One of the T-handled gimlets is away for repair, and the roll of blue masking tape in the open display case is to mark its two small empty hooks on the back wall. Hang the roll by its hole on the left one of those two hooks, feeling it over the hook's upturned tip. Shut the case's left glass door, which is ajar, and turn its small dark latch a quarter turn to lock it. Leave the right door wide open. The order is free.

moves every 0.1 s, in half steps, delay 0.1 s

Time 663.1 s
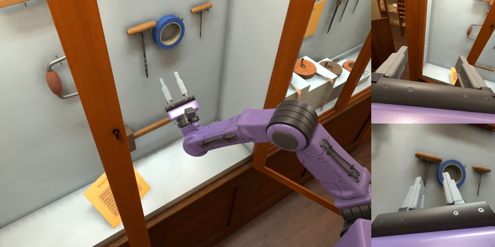C547 R480653440461444573591465522038e550624364 L471618245424507564565506576094e556663156

R512516371513530479500
R512514367505524484500
R510510365500518490500
R510504365492510494500
R508500368484506501500e530470449
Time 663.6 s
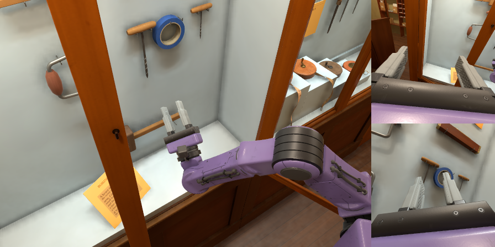C547 R483655414467445577589454506038e549622348 L471618245424507564565506576094e556663156

R504496368478500507500e536468462
R502494368474496511500e535470478
R500492368473494513500e533474483
R500490368471492515500e529478481
R500492366471492515500e525484475
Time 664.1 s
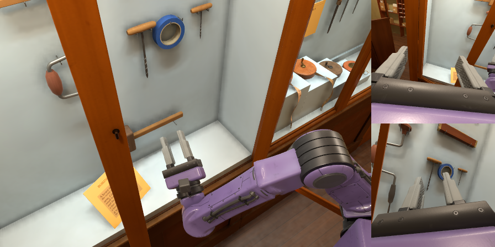C547 R484654385469458585591461514038e557616339 L471618245424507564565506576094e556663156

R502492366473492515500e517490479
R498486366471492513500e513494479
R492476370471494515500e511496477
R481456385469494515500e511498473
R468432405469496515500
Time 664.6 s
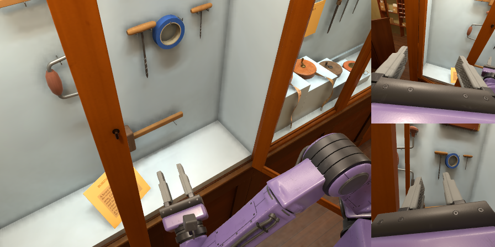C547 R484651356468474591593476526038e561613334 L471618244424507564565506576094e556663156

R453410432471498513500
R444394460472500511500
R451410482480500509500
R470444495e483508519
Re479508529
